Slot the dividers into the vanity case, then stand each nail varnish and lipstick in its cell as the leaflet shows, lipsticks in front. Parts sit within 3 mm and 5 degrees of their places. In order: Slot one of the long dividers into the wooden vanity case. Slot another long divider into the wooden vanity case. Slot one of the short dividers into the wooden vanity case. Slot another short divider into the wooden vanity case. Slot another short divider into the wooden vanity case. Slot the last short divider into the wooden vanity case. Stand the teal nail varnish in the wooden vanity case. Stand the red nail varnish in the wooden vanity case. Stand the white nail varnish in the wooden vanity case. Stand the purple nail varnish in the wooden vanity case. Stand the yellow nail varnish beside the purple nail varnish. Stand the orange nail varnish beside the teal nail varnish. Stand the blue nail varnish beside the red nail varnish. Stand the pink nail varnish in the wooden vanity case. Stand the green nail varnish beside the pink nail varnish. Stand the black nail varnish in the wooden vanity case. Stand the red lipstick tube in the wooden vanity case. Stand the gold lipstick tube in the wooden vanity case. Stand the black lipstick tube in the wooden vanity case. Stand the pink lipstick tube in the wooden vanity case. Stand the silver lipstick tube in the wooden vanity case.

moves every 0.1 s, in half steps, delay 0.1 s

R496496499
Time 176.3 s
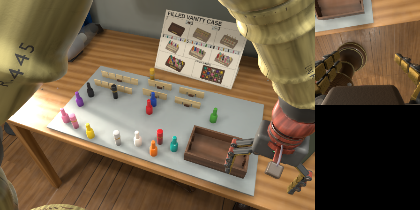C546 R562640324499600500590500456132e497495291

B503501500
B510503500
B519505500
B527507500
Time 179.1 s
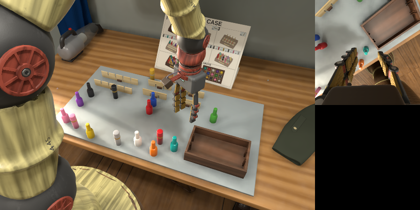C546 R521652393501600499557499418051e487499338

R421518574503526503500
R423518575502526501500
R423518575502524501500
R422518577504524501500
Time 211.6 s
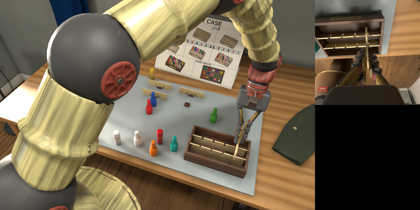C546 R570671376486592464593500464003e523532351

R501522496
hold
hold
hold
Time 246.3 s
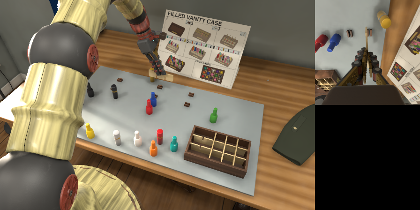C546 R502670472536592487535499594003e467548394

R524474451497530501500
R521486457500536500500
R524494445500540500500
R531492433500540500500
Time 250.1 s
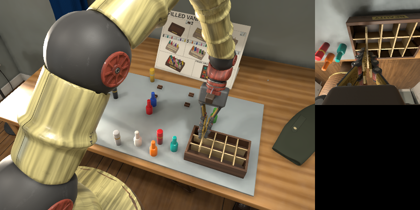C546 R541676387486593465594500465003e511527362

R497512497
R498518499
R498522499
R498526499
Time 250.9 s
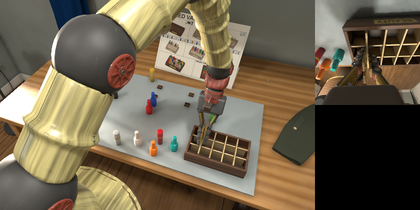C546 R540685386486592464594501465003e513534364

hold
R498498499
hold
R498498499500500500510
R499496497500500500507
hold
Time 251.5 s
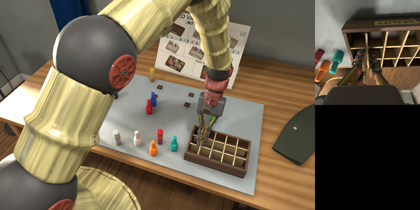C546 R540686386486592464594500465003e513535365

hold
R498498499
hold
hold
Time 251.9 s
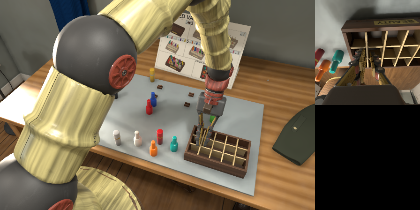C546 R540686386486592464594500465013e513535365

hold
R499478497
R494456498
R480436496505500498500
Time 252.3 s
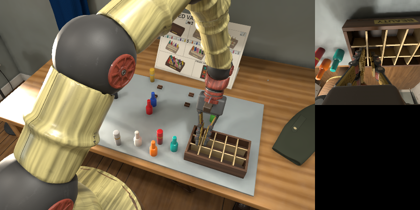C546 R540684386486592464594500465013e513534364

R459432495510500495523
R445450493523500492500
R434476493530500488500
R425492494535500488500
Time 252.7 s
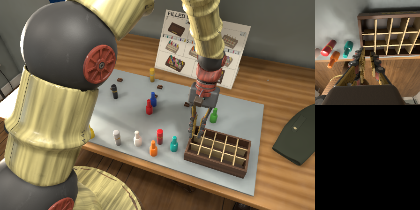C546 R531673385491597476594500465015e505519358

R424496496532500489500
R440496494526502493500
R459496495519502495500
R480498496
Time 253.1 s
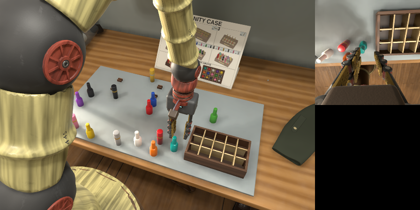C546 R517672385499600497594500465036e494509350

hold
hold
hold
hold
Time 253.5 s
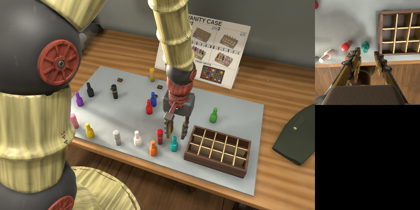C546 R516673385500600499594500465036e493507349

hold
hold
R499496497
hold
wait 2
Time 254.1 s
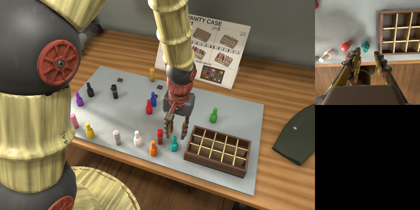C546 R515672384499600499593500465036e493507349

R496514505
R492530510
R493542508
R499542504502500501464
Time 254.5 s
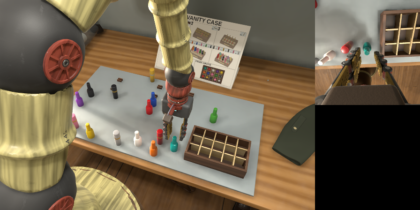C546 R514677386499600499593500464036e493510352

R501532498
R500518496
hold
R499500497
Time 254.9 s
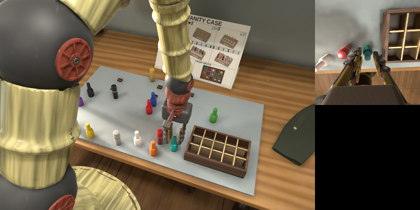C546 R514683386499600500593501464027e496516356

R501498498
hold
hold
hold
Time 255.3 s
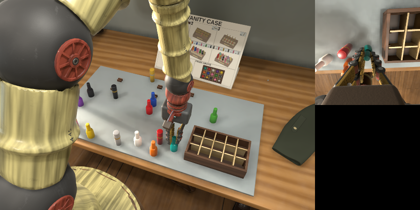C546 R514683386499600500593501464014e496516356

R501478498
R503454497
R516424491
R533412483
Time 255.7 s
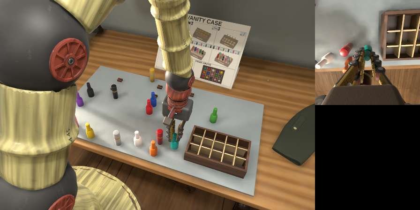C546 R515678386499600500593501464015e494512353

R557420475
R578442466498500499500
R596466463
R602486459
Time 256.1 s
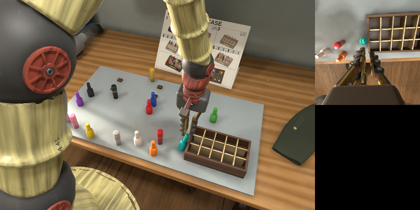C546 R528663381499600500594501465007e495503342

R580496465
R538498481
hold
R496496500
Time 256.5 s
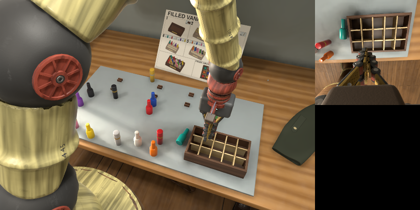C546 R541662375499600500593501465000e502504337

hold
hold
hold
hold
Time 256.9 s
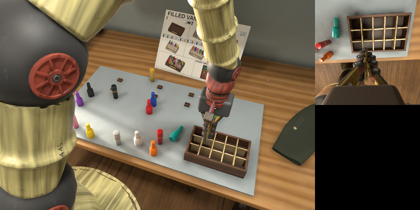C546 R541662376499600500594500465000e502504337

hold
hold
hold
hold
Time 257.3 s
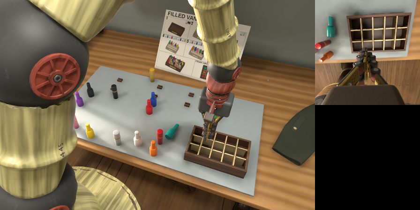C546 R541662375500600500594500465000e502504337

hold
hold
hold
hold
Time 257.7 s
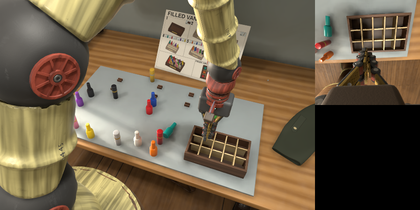C546 R541662375500600500594500465000e502504337

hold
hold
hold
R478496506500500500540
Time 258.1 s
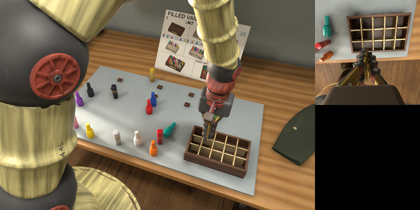C546 R541662375500600500594500465000e502504337

R460496514500500500540
R453496516501500498540
R457496515501500498540
R476496508500500500540
